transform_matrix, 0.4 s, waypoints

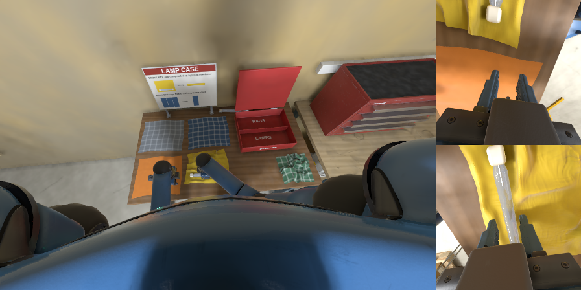R 348 37 42, 0 0 -100, 100 -6 0, 37. L 321 221 70, 1 1 -100, -100 6 -1, 31. Base. Head -6 63. Camera 93 -6 920, 45 -5 -89, -10 -99 0
right matrix: 0.057 0.998 -0.005 0.348 0.998 -0.057 0.000 0.037 0.000 -0.005 -1.000 0.042; gripper: 0.037
left matrix: -0.058 -0.998 0.006 0.321 -0.998 0.058 0.009 0.221 -0.009 -0.005 -1.000 0.070; gripper: 0.031
base: 0.000 0.000 0.000
head: -0.102 1.098

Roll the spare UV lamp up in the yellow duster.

right matrix: 0.059 0.998 -0.004 0.348 0.998 -0.059 0.001 0.037 0.000 -0.004 -1.000 0.017; gripper: 0.036
